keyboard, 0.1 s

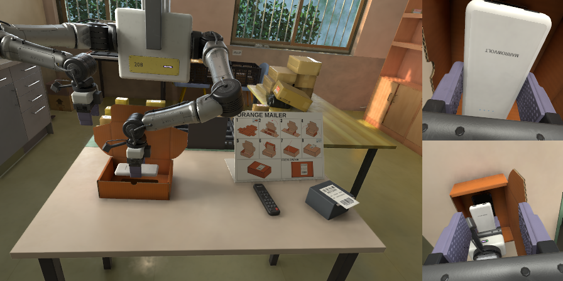R -387 368 826, -1 100 10, -6 -10 99, 60. L -223 548 799, 0 100 0, -6 0 100, 64. Base. Camera 1436, 4 45 89, 100 -9 0

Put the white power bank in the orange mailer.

L> f17 x9
